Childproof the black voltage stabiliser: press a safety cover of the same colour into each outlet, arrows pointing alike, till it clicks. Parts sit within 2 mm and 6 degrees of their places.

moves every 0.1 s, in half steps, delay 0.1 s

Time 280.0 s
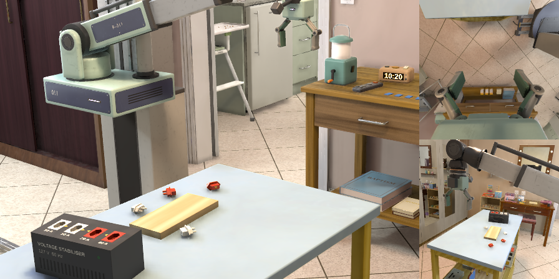C517 R555588725500600500424500565096e535538738

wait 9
B500501500
B500510500
B500525500
B501542500
B501553500
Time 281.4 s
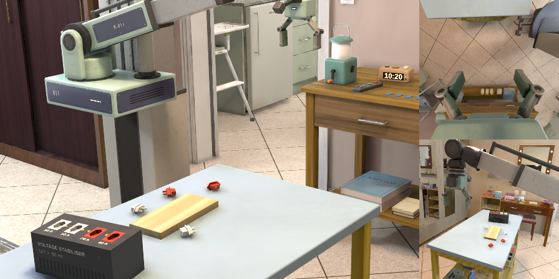C517 R558587723500600500424500565096e538538736

B500557500
B500553500
B501543500
B501527499
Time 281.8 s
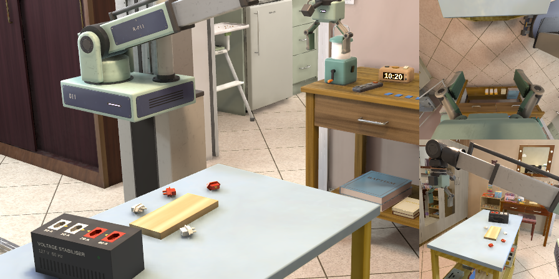C517 R575588708500600500424500565096e555538721

hold
hold
hold
hold
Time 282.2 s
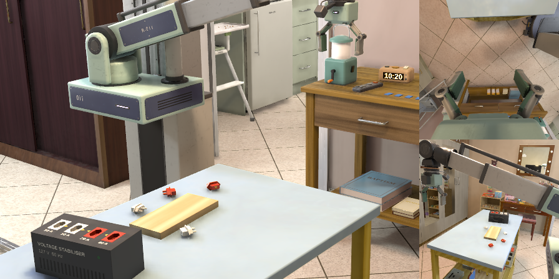C517 R580588703500600500424500565096e560538716

hold
hold
hold
R489506496498496500460
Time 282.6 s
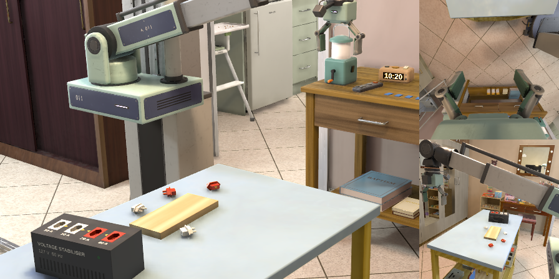C517 R580588704500600500424500565096e559538716

R473512490496492499460
R447522482490482498460
R422532473486474497460
R395544465480466498500
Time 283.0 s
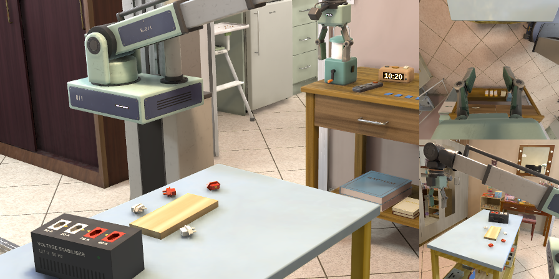C517 R575590702501600497420502560051e556540716

R376552459478460497500
R365558454476456497500
R359560451474454496500
R355562450474454496500
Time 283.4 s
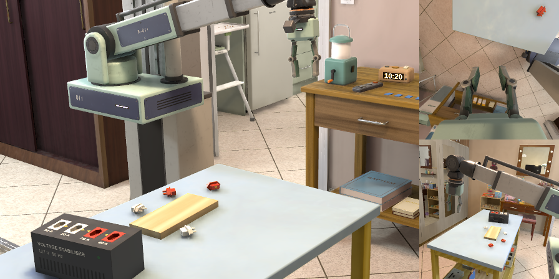C517 R554599695505599485408510539040e535548718

R357562451474454496500
R357562451474454496500
R357564451474452496500
R357564451474452496500
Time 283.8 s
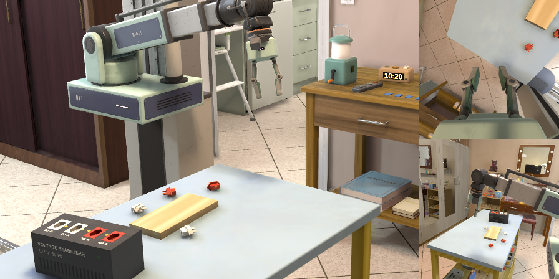C517 R529610687513595473402517511040e508560719

R357564451474452496500
R360564449474454496500
R359564451474454496500
R362564450474454496500
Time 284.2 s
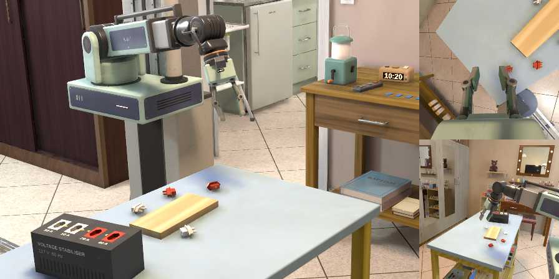C517 R502622678526589463404518477040e473575719

R360566449474454496500
R362568448474454496500
R362568448474454496500
R362570448474454496500
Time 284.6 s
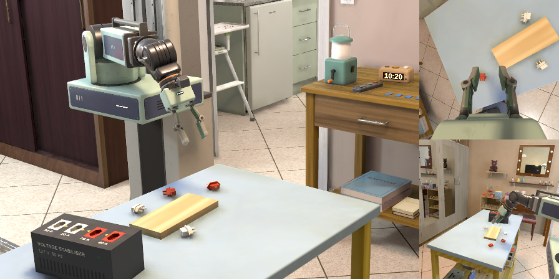C517 R481632670537584460413516453040e454584717

R364570448474454496500
R364574446474456496500
R370576447474456498500
R384576450478460499500
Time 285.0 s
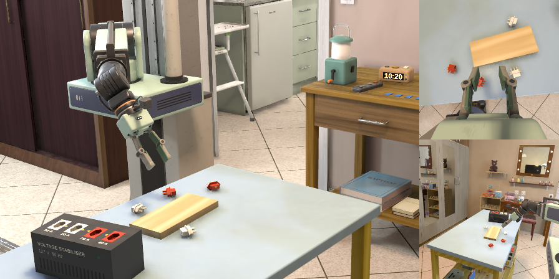C517 R454646660552575460432508427040e423601708

R403570456480464500500
R432560465486474499500
R460546477490482500500
R482528488
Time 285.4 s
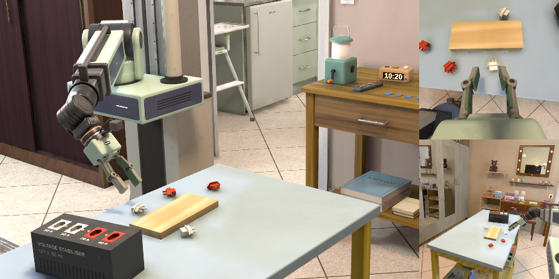C517 R441656655559571462445501417040e410610701

R495514495
hold
hold
hold
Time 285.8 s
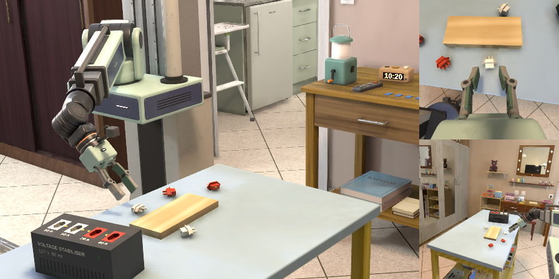C517 R440659653560570462447500415040e408613699

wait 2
R503510497
R508520493
R512532490500502500500
R514536491
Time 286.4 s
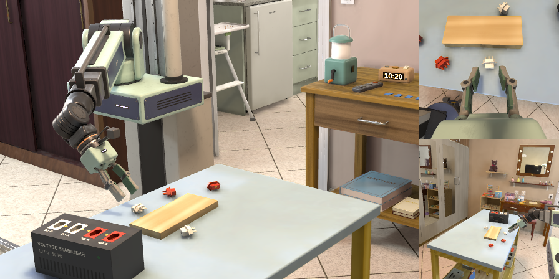C517 R440660653560571462447500415040e408614699

R512532492
R510526494
R507518495
R505512497500500500460
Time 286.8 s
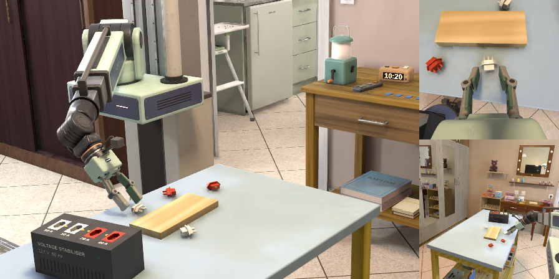C517 R442666652560571462446500416041e410619697

hold
hold
hold
R500498500
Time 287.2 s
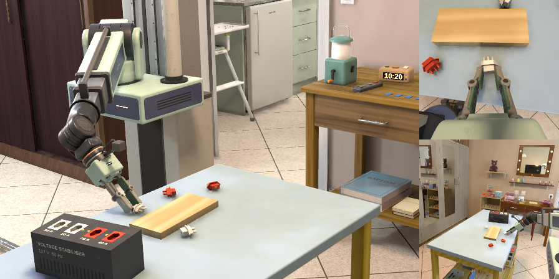C517 R443667651560571462446500416022e411620697

R499488496502500502500
R496474489503500505500
R491456474509500514500
R485444456513498525500
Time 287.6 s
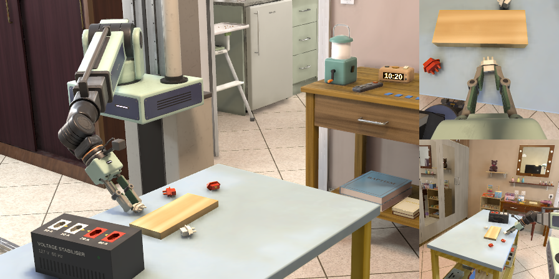C517 R443665651559572462446500416022e411619696

R478434434521498537500
R471430416527498547500
R464428402529500553500
R463430396532500560500
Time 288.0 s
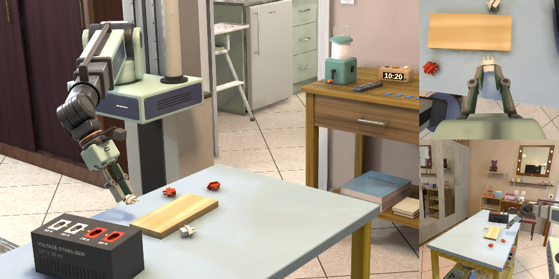C517 R439655641545585472447499415022e414604682

R462434393532500562500
R462438392534500563500
R463444390534500563500
R463448388535498563500
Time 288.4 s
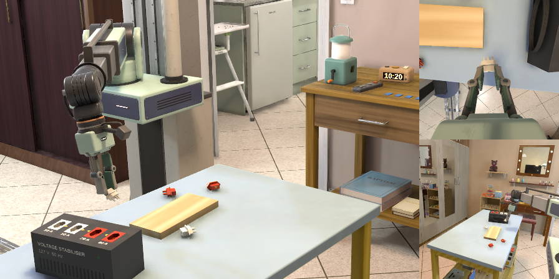C517 R433644623512599490448498415022e424588654

R461456387535498565500
R461462387535498565500
R461470387535498565500
R463478390535498563500
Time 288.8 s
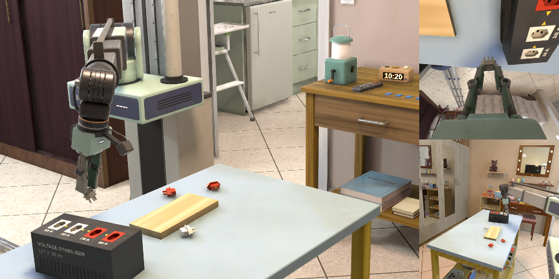C517 R425635604476596511450497414022e437582623

R465494398532498558500
R468510411528498551500
R477526438521498537500
R486530462511500523500
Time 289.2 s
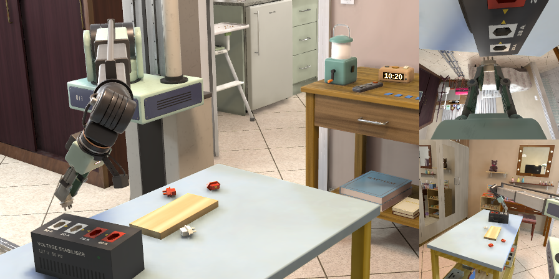C517 R419633587445579528451497413022e447589596

R493526486506500511500
hold
R500506500
hold
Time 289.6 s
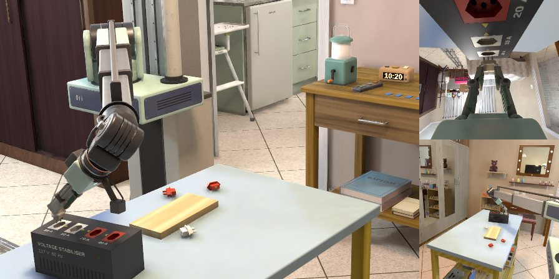C517 R417637582437571533452497412022e449596588

hold
hold
hold
R500506500500500502500
R498514500499500504500
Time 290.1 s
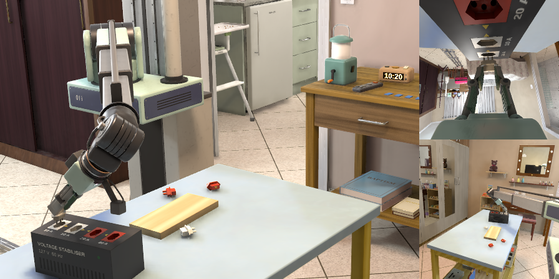C517 R417638582437571532452497412022e450597588

R500520500
R500522500
R500520500
R500520500
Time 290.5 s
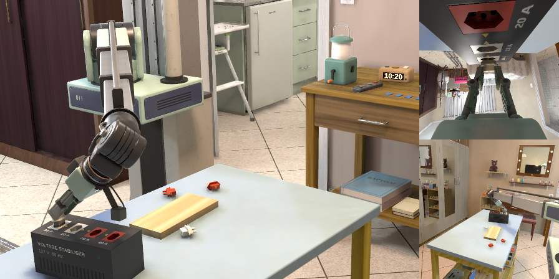C517 R417641582436569532452496412022e450600588

R500520500
R500524500
R500526500
R500534500
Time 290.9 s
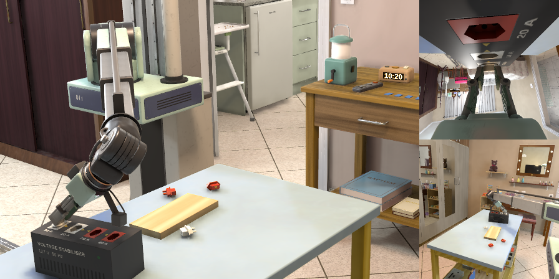C517 R417643582435569532452496412022e450603588

R500544500
R500546498
R500546500
R498542500
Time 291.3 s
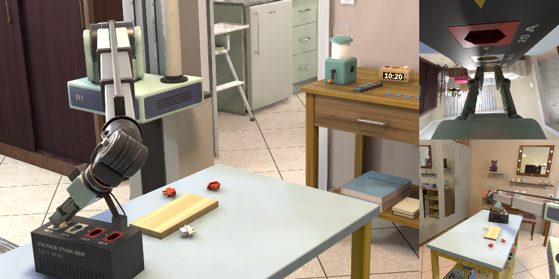C517 R417644582435568533452496412022e451604587

R498528500
R498514500
R498502500
R498494500
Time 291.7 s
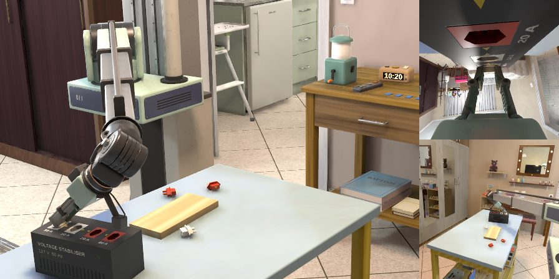C517 R417644582435569533452497412022e451604587

hold
R500494500
hold
R500494500498500502500
hold
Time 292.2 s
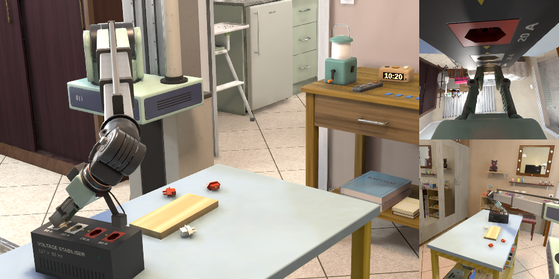C517 R417644582436570532452497412022e450603588

R500494500498500502518
R500496500
R500498500
hold
R502500500
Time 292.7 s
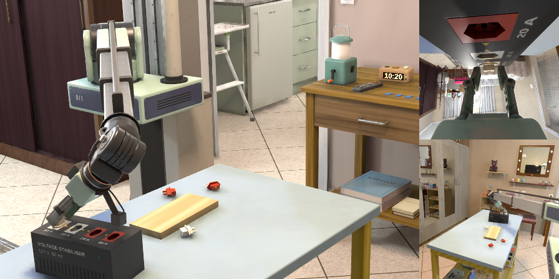C517 R417643582436570532452496412040e450602589

R504488501
R509474506501496496500
R530464515501486488500
R551464527499476475500
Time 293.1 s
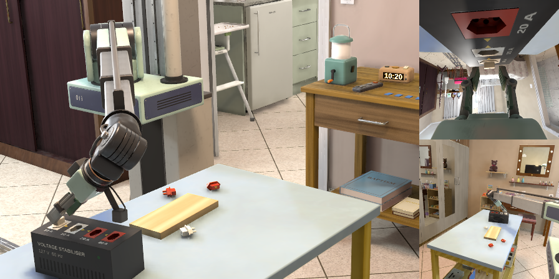C517 R418641582436570531453497412040e450601589

R579474544499464465500
R598492556500456455500
R611510563500450451500
R615524564501446447500
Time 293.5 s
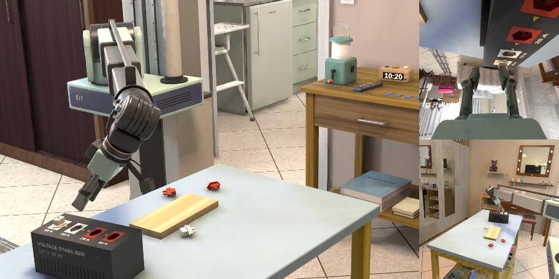C517 R431637589447583518473504404040e456591601

R617536564501446447500
R617544562499446447473
R617554562499448447500
R616560562499450449500
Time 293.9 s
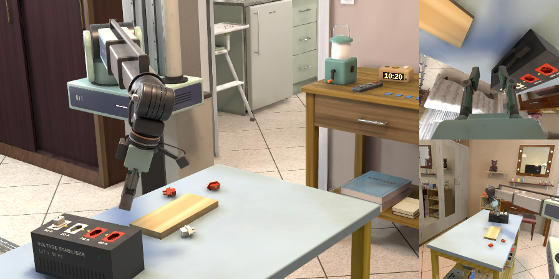C517 R451643600471596505506507400034e462589620

R603566555501456455500
R588566546500464463500
R565556532501476476500
R541544519499486485500
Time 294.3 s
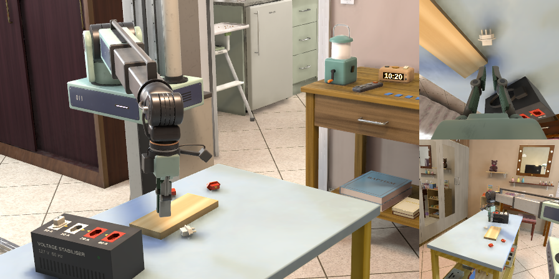C517 R469654609495600500532502405013e465595632

R520528511
R507514504501498496500
hold
hold
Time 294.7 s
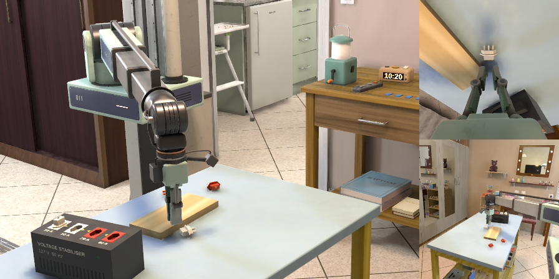C517 R473659611500600500536500407013e466600635

hold
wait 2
R504508501
R505516503
R509524504
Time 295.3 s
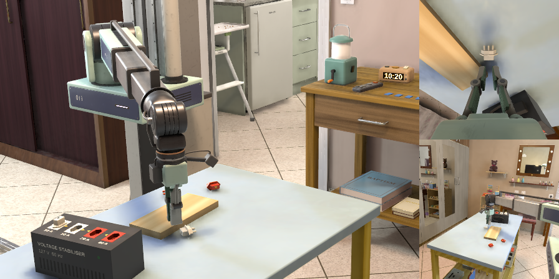C517 R473659611500600500536500407013e466601635

R509526504
R509522504
R509518504
R509510504
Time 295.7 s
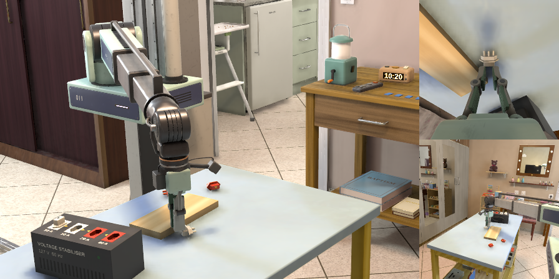C517 R475663611500600500536500407013e467604635

R511506504
R513502505
R513500505
R515498505
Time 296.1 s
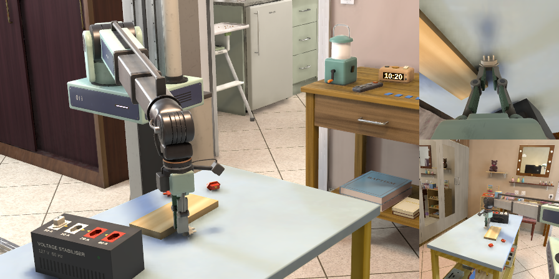C517 R476664612500600500536500407013e469605636

R517498508
R519498508
R519500508
R519500506
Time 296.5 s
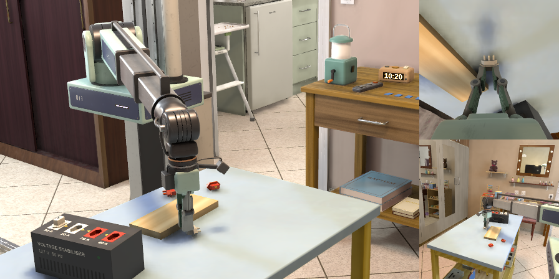C517 R479664613500600500536500407013e471605637

R517500506
R511494504
R504490501500500498527
R498486500505500487500
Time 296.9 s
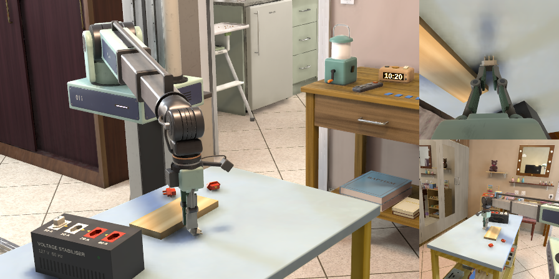C517 R481663614500600500536500407013e474604638

R493486496509500475500
R489486496514500464500
R489488496517500459500
R489486496518500455500
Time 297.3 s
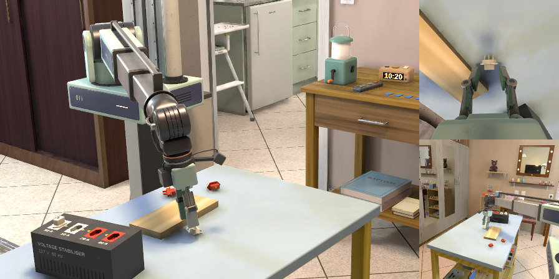C517 R480661614514599505536500407040e467603635

R487486495518500455500
R487486495518500457500
R489488496516500463500
R493492496512500474500
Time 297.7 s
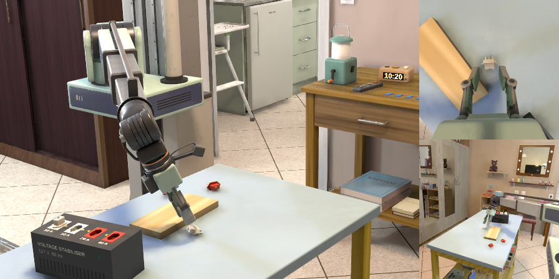C517 R478658613539591515536500407040e453604630

hold
hold
R500500500500500498500
R500500500
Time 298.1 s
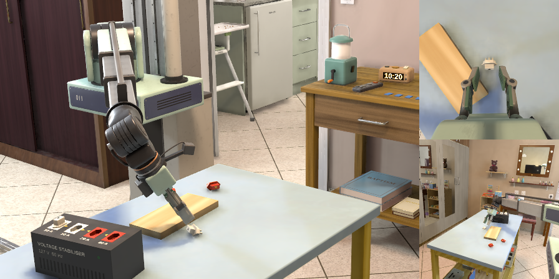C517 R478658613547586518536500407040e447606627

hold
hold
R500510500500500500494
R502522500500502500500
R504534501
